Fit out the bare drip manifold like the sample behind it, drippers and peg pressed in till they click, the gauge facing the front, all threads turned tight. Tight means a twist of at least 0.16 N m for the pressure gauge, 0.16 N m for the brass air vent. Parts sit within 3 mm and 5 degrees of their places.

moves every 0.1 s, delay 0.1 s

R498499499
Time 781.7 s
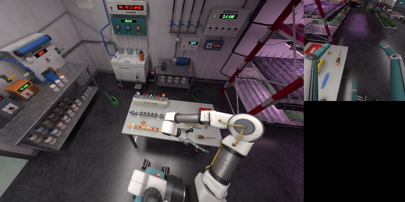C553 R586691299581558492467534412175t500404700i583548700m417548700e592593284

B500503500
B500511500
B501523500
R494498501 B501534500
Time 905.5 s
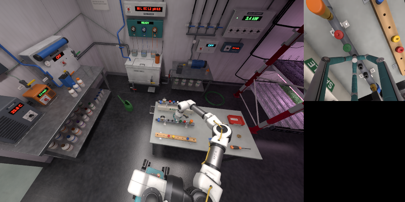C553 R571760375500600501407500463010t500488697i511507698m493505698e610657301

R499496498
R499495498
Rt500536483i453472470m546473469
Rt500529488i461476478m539477477
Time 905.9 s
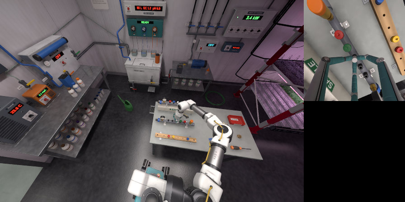C553 R571760373500600501407500463010t500488697i511507698m493505698e611656299

Rt500533485i456473474m544474472
Rt500537482i452471469m548472467
R499496499t500539480i450470466m550471464
Rt500530486i460476477m540477476
R499497499t500510496i486491494m514491494
R499498499t500499500i501500500m499500500
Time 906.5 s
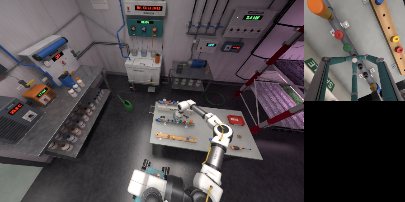C553 R571760373500600501407500463010t500488697i511508698m492505698e611656299

R499499499t500499500
Rt500498500i501501500m499501500
Rt500498500i501501500m499501500
R499496499t500494501i505502500m494503500
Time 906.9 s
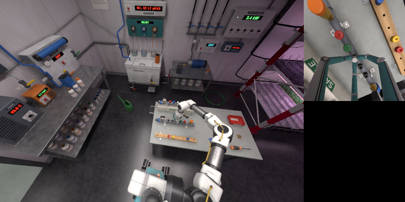C553 R571760373500600501407500463016t500485697i514509699m490507699e611656299

R499485499t500487501i511505500m485508500
R500473496t500483501i514507500m483509500
R507466483t500488501
R515467467
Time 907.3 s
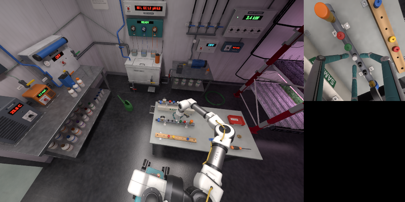C553 R572754373500600501407500463047t500470699i525515699m475515699e612653298

R523475454e537477463
R527485446
R528494443
R528498442
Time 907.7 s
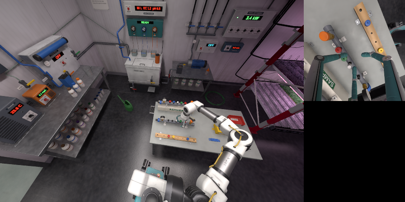C553 R580746357500600502407501463053t500467699i528517699m472517699e624645287

R528501442
R528504444
R525514448
R522525455
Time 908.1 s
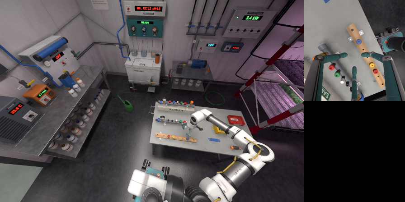C553 R591748337500600502407501463053t500467699i529517699m472517699e636644269

R514535470
R506537485
R500526495e499510504
R498512499
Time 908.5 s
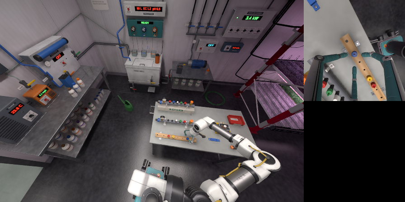C553 R595760328500600501407500463053t500467699i529517699m472517699e641650260

R498501500500500500500
hold
hold
R499507500t500502500i498499500m502499500
